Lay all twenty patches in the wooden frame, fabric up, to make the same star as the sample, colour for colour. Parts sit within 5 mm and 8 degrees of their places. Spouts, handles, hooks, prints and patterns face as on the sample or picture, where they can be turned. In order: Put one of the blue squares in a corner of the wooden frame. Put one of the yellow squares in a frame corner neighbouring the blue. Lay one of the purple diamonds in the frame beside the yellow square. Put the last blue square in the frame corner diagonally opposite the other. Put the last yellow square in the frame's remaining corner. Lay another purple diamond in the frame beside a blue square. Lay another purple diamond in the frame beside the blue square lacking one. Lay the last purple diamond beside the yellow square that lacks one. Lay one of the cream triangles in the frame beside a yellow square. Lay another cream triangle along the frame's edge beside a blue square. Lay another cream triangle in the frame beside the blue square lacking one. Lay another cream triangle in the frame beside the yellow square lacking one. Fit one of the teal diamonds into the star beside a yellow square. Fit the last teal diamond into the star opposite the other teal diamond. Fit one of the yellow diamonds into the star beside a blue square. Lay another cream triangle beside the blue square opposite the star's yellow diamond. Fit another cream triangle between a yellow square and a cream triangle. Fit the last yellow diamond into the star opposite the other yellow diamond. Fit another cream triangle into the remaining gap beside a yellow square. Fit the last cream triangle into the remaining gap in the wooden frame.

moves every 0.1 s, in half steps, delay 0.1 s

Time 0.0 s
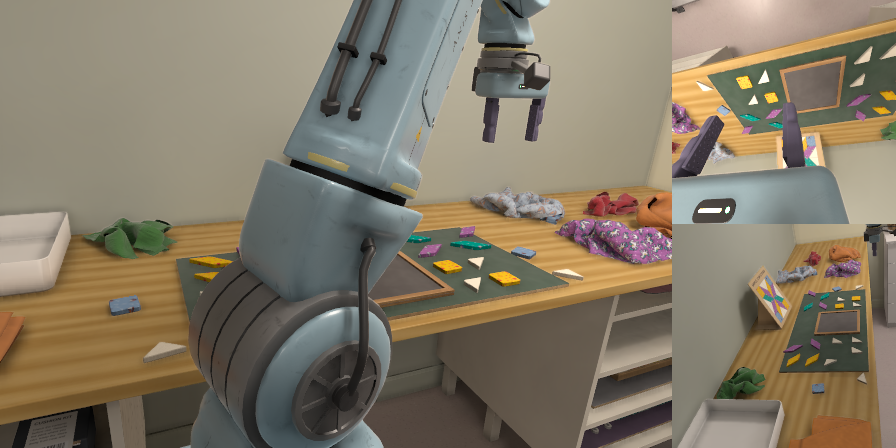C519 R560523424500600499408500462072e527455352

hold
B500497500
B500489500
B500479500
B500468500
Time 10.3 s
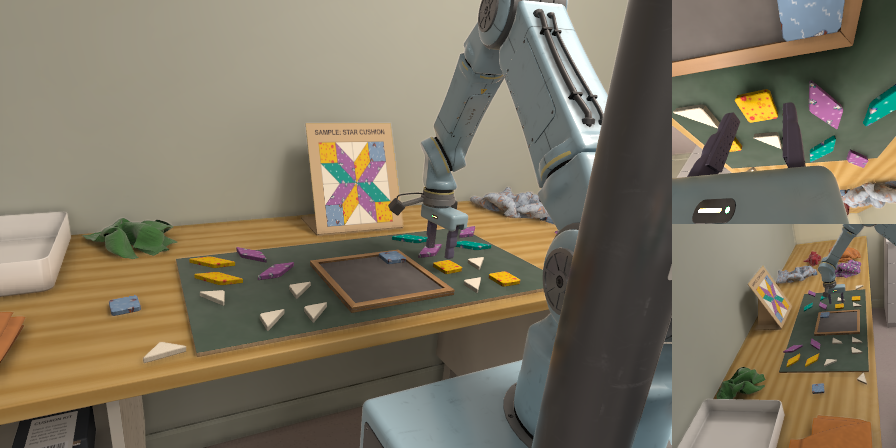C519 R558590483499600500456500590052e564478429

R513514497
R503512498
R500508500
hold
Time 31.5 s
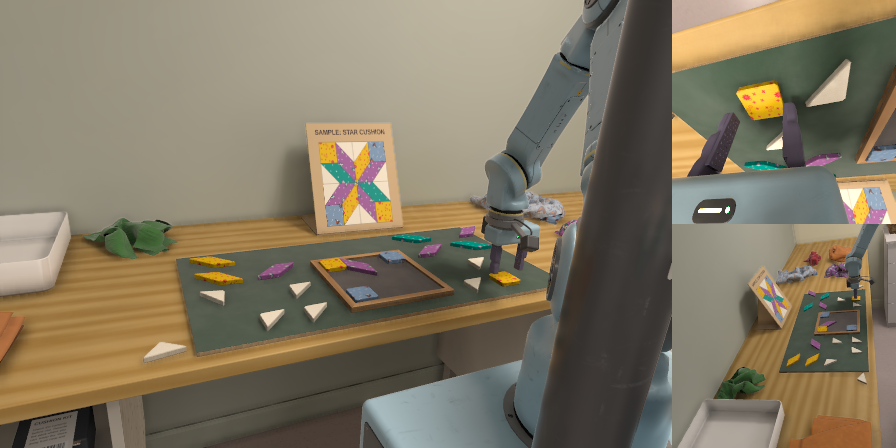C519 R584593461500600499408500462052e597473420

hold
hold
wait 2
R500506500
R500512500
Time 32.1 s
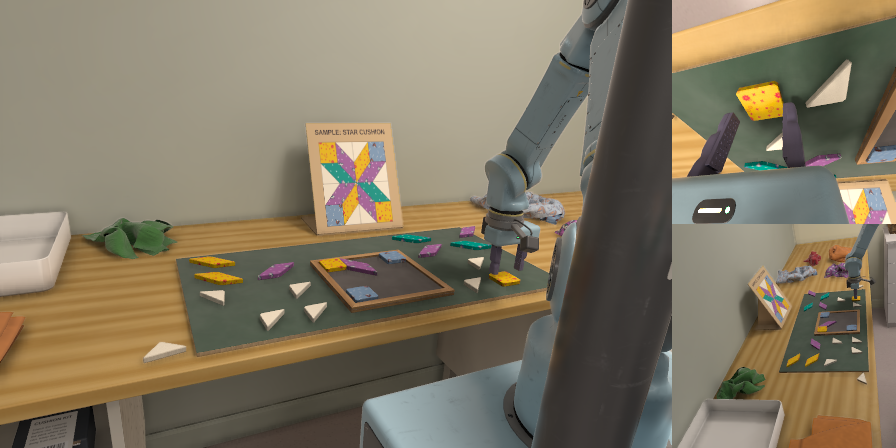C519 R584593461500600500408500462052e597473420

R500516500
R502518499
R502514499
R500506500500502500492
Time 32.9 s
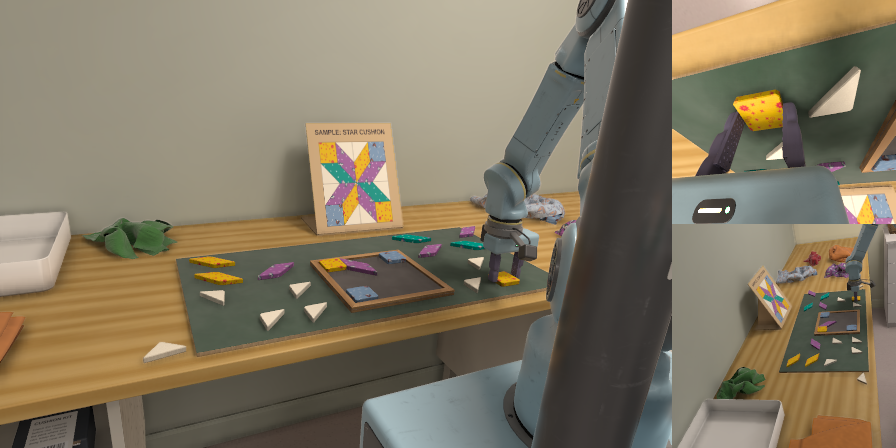C519 R584597461500600499407500462046e597475422

R500492500
R500482500
R499470498
R494464499500506500500
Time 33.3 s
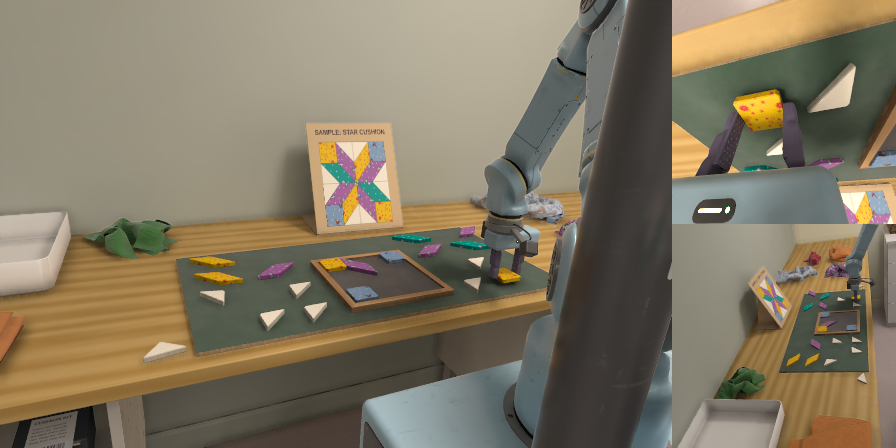C519 R584594461500600499407500462046e597474421

R483466498500520500500
R470474497500532500500
R458484494500548500500
R448494494500560500500
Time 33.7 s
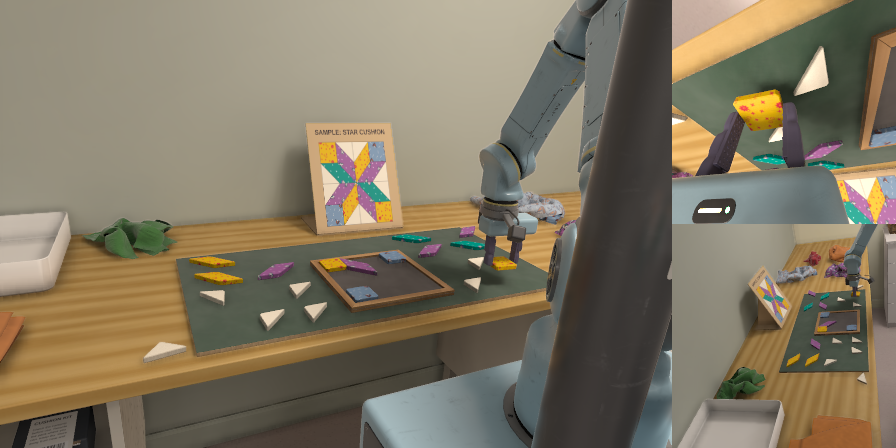C519 R579587460500600500402500481046e593469417

R444500495500566500500
R444500495498566501500
R442500494498566501500
R444500492500568500500
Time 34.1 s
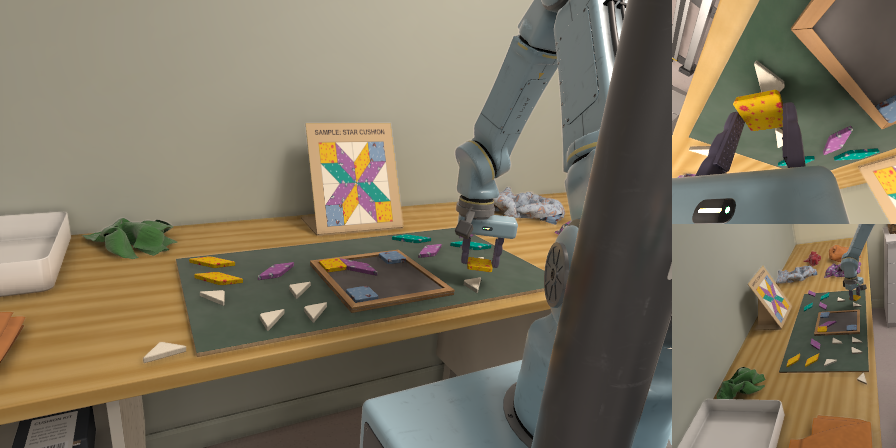C519 R567587459500600499405500530046e581467417

R444500492500568500500e444496500
R442500494500566500500e446500498
R444504492500566500500e443502498
R450508493500560500500
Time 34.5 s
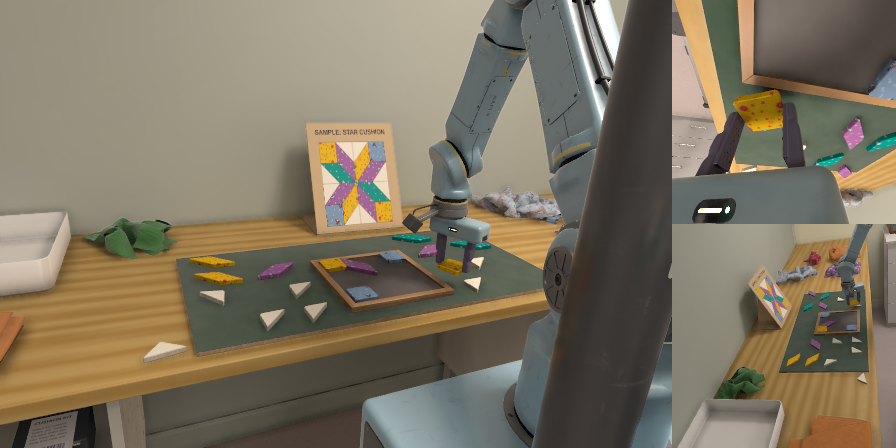C519 R554587457500600500432500573046e568466417

R459512496498548501500
R470516497500534500500
R486516498500518500500
R494514499500508500500
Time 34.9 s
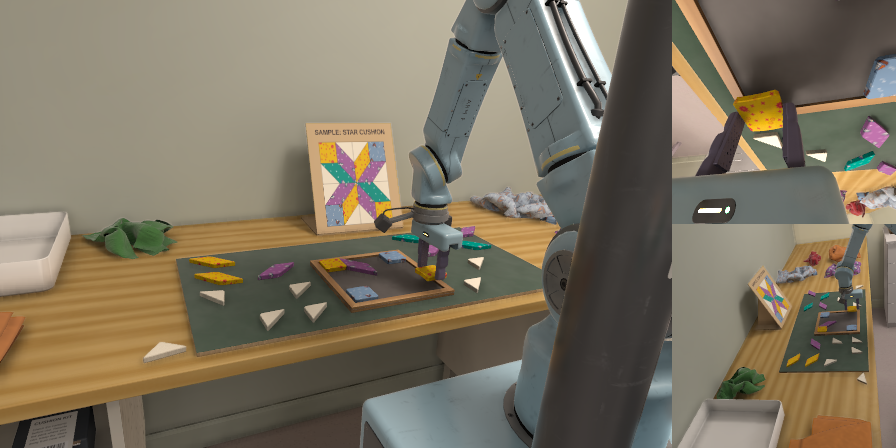C519 R546590456500600500460500592045e558468417

R500510500
R499506498
R500504500
hold
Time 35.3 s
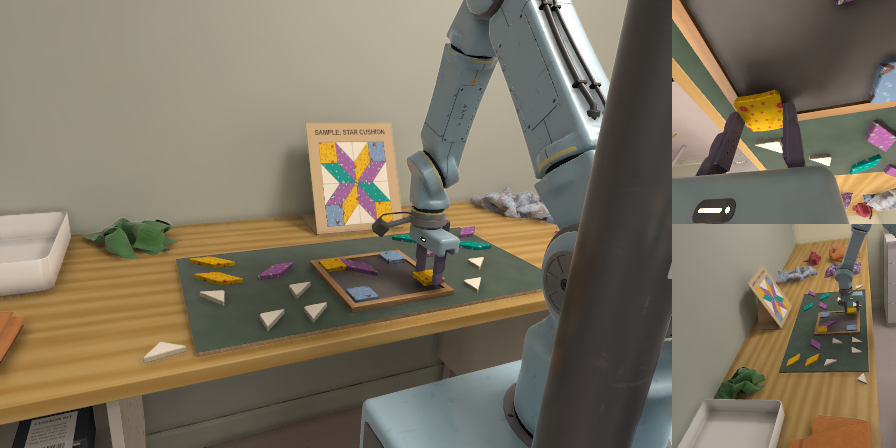C519 R546592456500600500462500592045e556469419

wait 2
R500502500
R499504498
R499510498
R500516500
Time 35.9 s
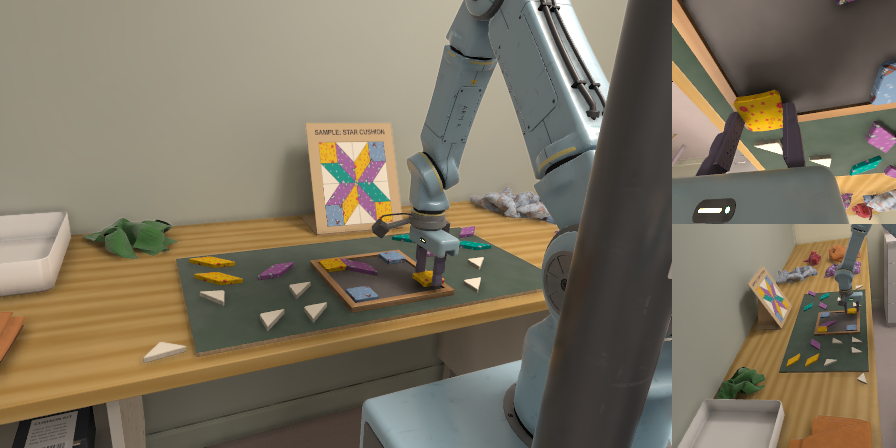C519 R546593456500600500461500592045e556469419

R500512500
R500506500500500500504
hold
R500500500
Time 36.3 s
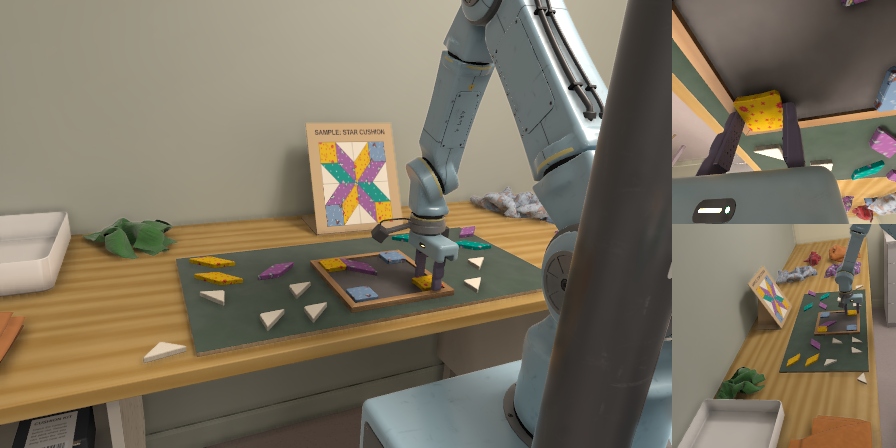C519 R546595456500600500461500592047e555471421

R500492500
R500486500500498500489
R501480504
R503474510500496500500
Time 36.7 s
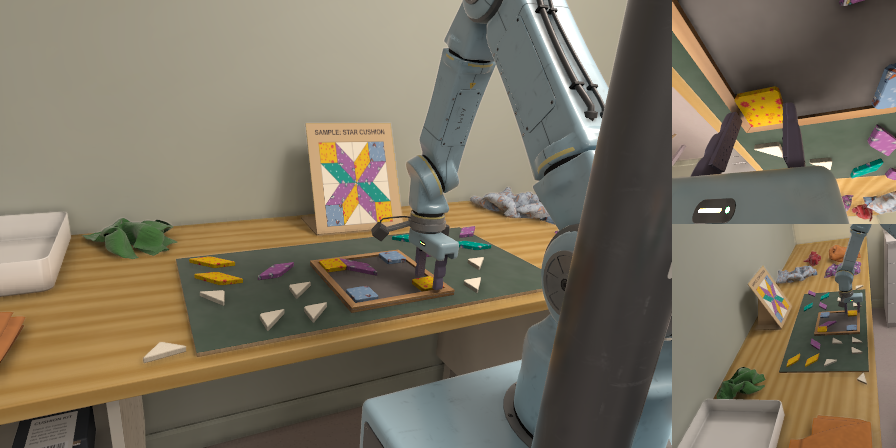C519 R546593456500600500461500592047e556470420

R506474528500486500500
R509480551500476500500
R514490575500466500500
R518496589500458500500
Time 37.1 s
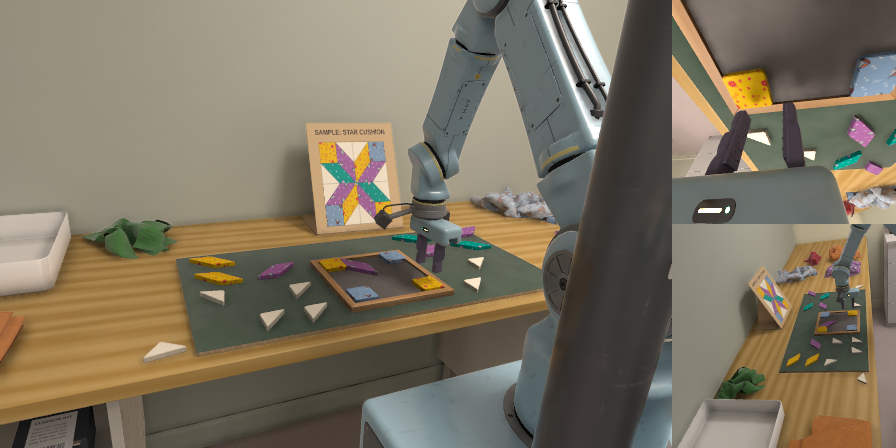C519 R547588463500600500452500588038e559469419

R520500598500452500500
R519502601500452500500
R518504597500454500500e538554549
R519506591500456500500
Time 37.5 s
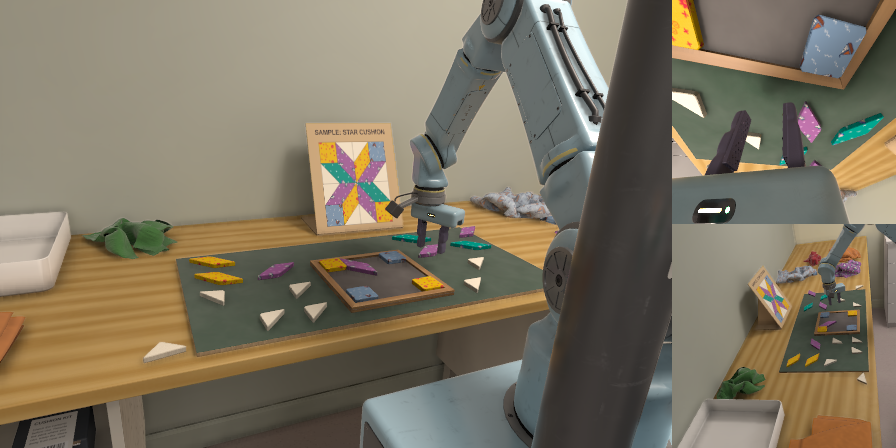C519 R551588483500600499425501566038e566478429

R516512571501466502500
R509516551501476502500
R503516528502488499500
R502514509502496499500
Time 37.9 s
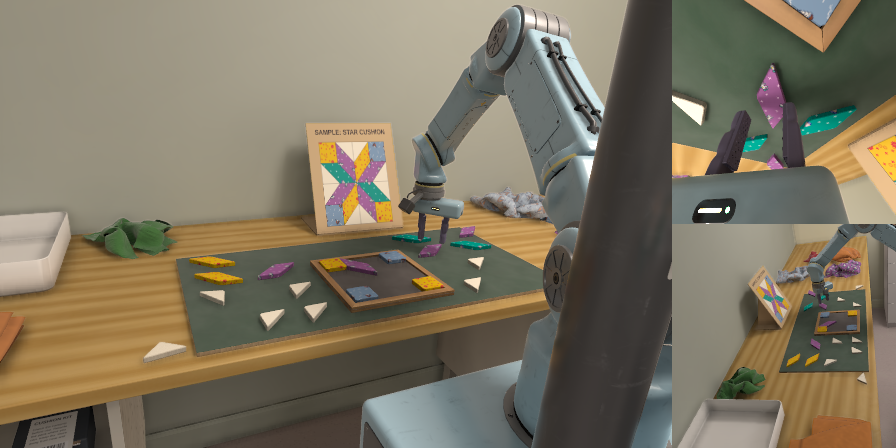C519 R555590500500600499410500543038e571489438

R500510500
R500506500
R500502500
hold
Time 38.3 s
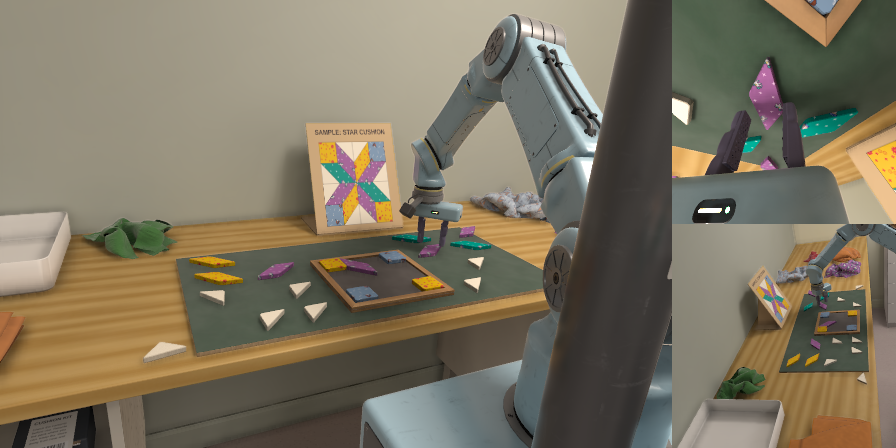C519 R555593501500600499409500541038e571491439

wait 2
R500506500
R502512499
R502518496
R500518497
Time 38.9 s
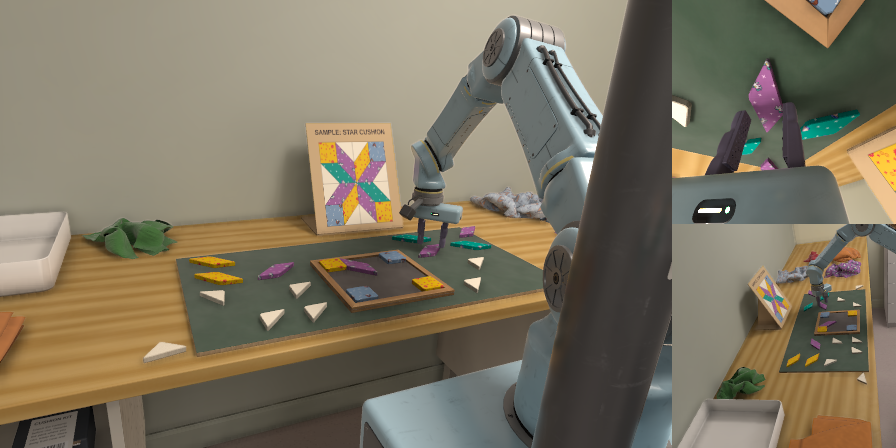C519 R555594501500600500409500541038e571492440

R500512500
R500506500
hold
hold
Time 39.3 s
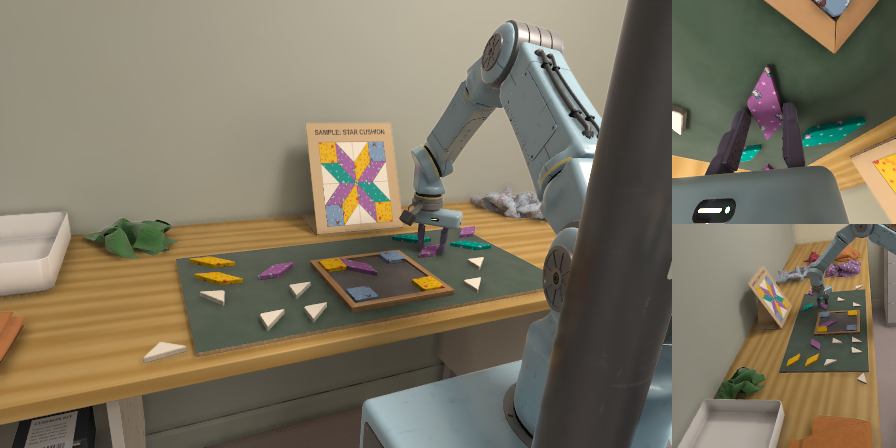C519 R555597501500600500409500542038e571493441

R500500500500500500491
hold
hold
hold
